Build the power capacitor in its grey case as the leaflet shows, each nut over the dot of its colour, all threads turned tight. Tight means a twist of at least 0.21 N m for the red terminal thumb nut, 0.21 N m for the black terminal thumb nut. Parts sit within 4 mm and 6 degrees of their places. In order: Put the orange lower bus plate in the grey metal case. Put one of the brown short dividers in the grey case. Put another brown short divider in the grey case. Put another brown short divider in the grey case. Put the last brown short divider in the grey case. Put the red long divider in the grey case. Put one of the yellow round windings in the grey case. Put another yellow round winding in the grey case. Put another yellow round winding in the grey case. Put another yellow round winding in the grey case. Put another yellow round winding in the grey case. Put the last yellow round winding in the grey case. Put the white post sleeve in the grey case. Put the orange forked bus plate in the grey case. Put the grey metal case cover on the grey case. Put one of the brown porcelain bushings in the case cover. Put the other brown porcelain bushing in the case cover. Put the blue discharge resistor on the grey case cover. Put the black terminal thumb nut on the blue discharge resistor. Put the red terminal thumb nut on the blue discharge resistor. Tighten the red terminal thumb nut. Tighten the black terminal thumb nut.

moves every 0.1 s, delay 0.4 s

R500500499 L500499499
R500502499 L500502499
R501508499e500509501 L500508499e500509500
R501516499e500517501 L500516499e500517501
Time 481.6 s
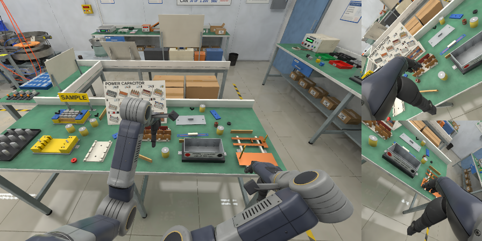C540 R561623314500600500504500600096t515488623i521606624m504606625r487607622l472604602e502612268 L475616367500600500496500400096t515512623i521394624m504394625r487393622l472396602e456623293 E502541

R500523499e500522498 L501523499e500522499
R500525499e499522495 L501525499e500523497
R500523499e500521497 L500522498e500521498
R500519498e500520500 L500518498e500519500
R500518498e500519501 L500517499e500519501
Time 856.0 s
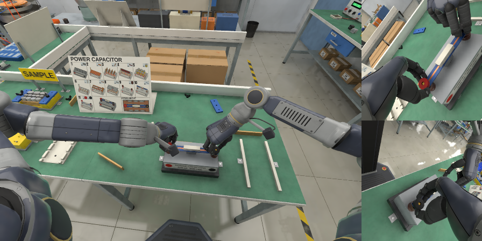C549 R535632327501600499406500467021t513528624i524564625m506563624r491541557l479539552e613574286 L489632332499600499444499417021t517473624i524436625m506437625r490459557l479459552e398560307 E506550

Rm500499499 Lm500501500
R499499499500502500500 L501500497500503500500t496492498
R500499499500511500500t506508498 L501500496499512500500t499493498
R500499498501522500500e509492488 L501500496499522500500t502493498m500502498r500500501l500500501e506476501
R500499498501526500500r500500501 L501500496499526500500e503485500
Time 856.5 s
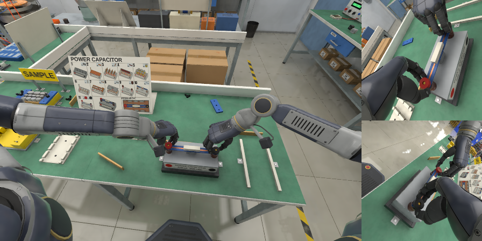C549 R535632327501600499400501492021t513527624i524564625m506563625r490542556l478541551e617573281 L489632332499600500426499433023t515473625i523433626m506437625r490457556l478458551e396553304 E506550

R500499498500524500500 L502500495500525500500e499505500
R499499499500517500500 L502500494499518499500t501494499l501500500
R499499499t505509499m500499500 L502500492i501508498m500500501
L502500491498503500500
Lm500501500
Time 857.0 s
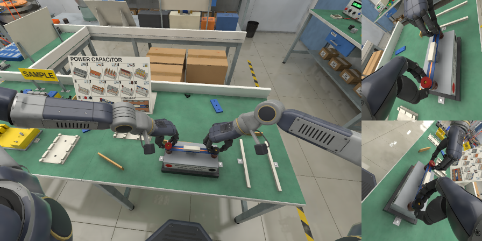C549 R535632327501600499403501522022t514527624i524564625m506563624r490543557l478541551e621569275 L488632333499600501409499458021t515471624i522432626m506439624r490458557l478458552e397547303 E506550

Lt500494499
R500499498 L500499498500500500500i501508498
hold
Li501508498
hold
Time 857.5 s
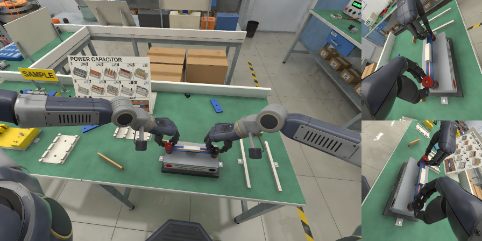C550 R535631327501600499405501533022t514526625i524564625m506563625r490543557l478541551e621568274 L488632333500600501405500468020t515471624i522432626m506440624r490458557l478458552e396549303 E506550

Lt501494499
R499499498500502500500
R499500498500511500500 Lm500501500
R499500498501521500500 Lt502494498
R499499497501527500500
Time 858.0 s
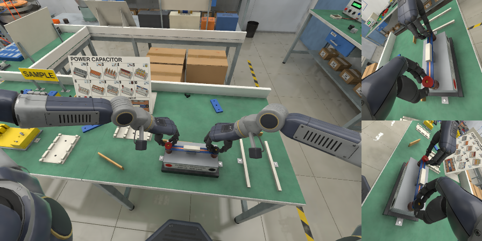C549 R535631327501600499405501532022t514527625i524565626m506564625r490543557l478541551e621568275 L488631334500600502405500468018t515470624i524435626m506440624r490458557l478458552e396549303 E506550

R499499497500527501500
R498499498500517501500e499495502
R498499498
R498499498501502500500
hold
